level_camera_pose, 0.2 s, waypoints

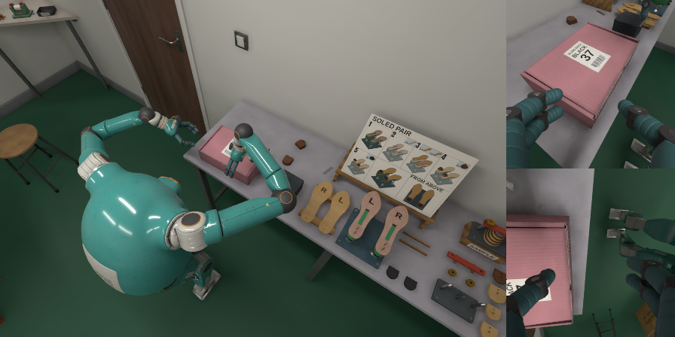R -96 1024 676, -20 98 -2, -46 -11 -88, 85, tips 0 -51 145, 12 50 147, -12 51 147. L -312 1037 860, 78 62 -5, -6 -1 -100, 65, tips 0 42 146, 12 -41 146, -12 -40 146. Base. Camera 1213, -1 84 54, 100 2 0
R476756419480598498454489412085t500500500i500500500m500500500 L422759465578562495494499400065t500500500i500500500m500500500 B500500500

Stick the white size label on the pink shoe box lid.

done
